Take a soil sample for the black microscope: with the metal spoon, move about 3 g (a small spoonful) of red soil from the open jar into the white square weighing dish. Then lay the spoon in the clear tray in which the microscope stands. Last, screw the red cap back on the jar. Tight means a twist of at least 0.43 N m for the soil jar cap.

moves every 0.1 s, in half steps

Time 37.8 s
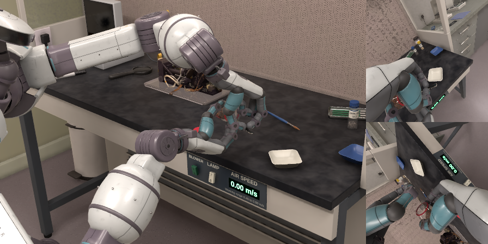C524 R521653594552459575550586512044t522523653i530587654m505588654e415706476 L532653575500600491412495453000t524455634i528434636m509445579e471613675

hold
hold
hold
hold
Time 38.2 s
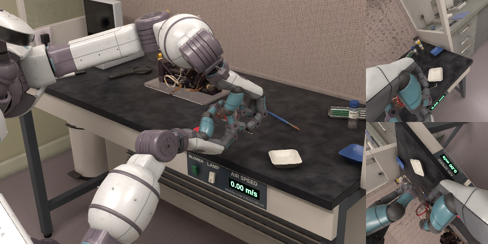C524 R521653594552459575550586512044t522523653i530587654m505588654e415706476 L532653575500600491412495453000t524455634i528434636m509445579e471613675

hold
Lt503491495i501506497
hold
hold
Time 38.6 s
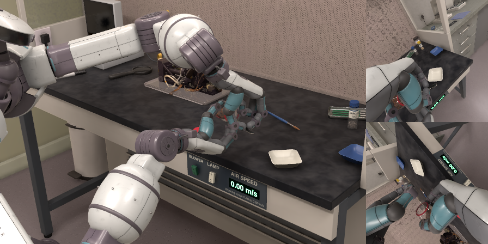C524 R521653594552459575550586512044t522523653i530587654m505588654e415706476 L532653575500600491412495453000t524455634i528434636m509445579e471613675

hold
hold
hold
hold
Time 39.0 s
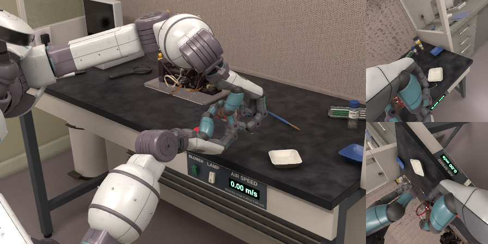C524 R521653594552459575550586512044t522523653i530587654m505588654e415706476 L532653575500600491412495453000t524455634i528434636m509445579e471613675

hold
hold
hold
hold
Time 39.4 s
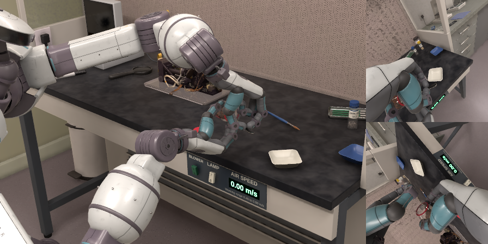C524 R521653594552459575550586512044t522523653i530587654m505588654e415706476 L532653575500600491412495453000t524455634i528434636m509445579e471613675

hold
hold
hold
hold
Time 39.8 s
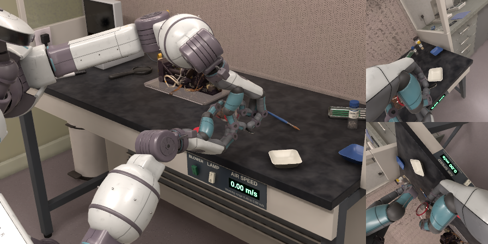C524 R521653594552459575550586512044t522523653i530587654m505588654e415706476 L532653575500600491412495453000t524455634i528434636m509445579e471613675

hold
hold
hold
hold
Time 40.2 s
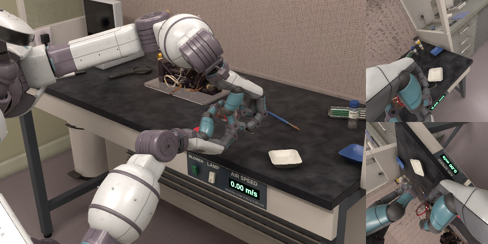C524 R521653594552459575550586512044t522523653i530587654m505588654e415706476 L532653575500600491412495453000t524455634i528434636m509445579e471613675

hold
hold
hold
hold
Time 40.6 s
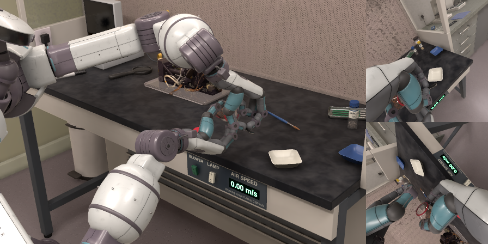C524 R521653594552459575550586512044t522523653i530587654m505588654e415706476 L532653575500600491412495453000t524455634i528434636m509445579e471613675

hold
hold
hold
hold
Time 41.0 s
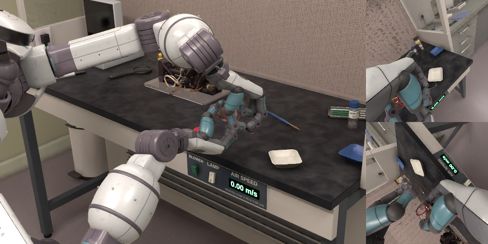C524 R521653594552459575550586512044t522523653i530587654m505588654e415706476 L532653575500600491412495453000t524455634i528434636m509445579e471613675

hold
hold
hold
hold
